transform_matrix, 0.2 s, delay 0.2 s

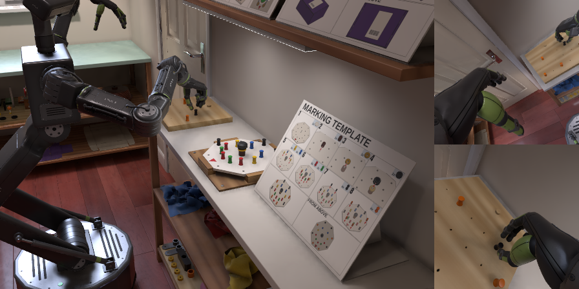R 546 -135 64, 7 2 -100, 94 33 8, 22, tips 15 28 124, 24 65 125, 6 65 125, -10 40 66, -21 39 60. L 288 176 343, 0 0 -100, -100 0 0, 96, tips 15 12 123, 21 -106 124, 4 -106 125, -13 -107 122, -28 -104 102. Base. Camera -25 -1737 685, 35 84 -42, 92 -38 0
right matrix: -0.331 0.941 0.072 0.546 0.944 0.330 0.023 -0.135 -0.002 0.076 -0.997 0.064; gripper: 0.022; thumb: 0.015 0.028 0.124; index: 0.024 0.065 0.125; middle: 0.006 0.065 0.125; ring: -0.010 0.040 0.066; little: -0.021 0.039 0.060
left matrix: 0.001 -1.000 -0.001 0.288 -1.000 -0.001 0.000 0.176 0.000 0.001 -1.000 0.343; gripper: 0.096; thumb: 0.015 0.012 0.123; index: 0.021 -0.106 0.124; middle: 0.004 -0.106 0.125; ring: -0.013 -0.107 0.122; little: -0.028 -0.104 0.102
base: 0.000 0.000 0.000

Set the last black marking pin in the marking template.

right matrix: -0.331 0.941 0.072 0.546 0.944 0.330 0.023 -0.135 -0.003 0.075 -0.997 0.060; gripper: 0.020; thumb: 0.015 0.031 0.124; index: 0.024 0.063 0.125; middle: 0.006 0.063 0.125
left matrix: 0.000 -1.000 -0.001 0.288 -1.000 0.000 -0.001 0.176 0.001 0.001 -1.000 0.343
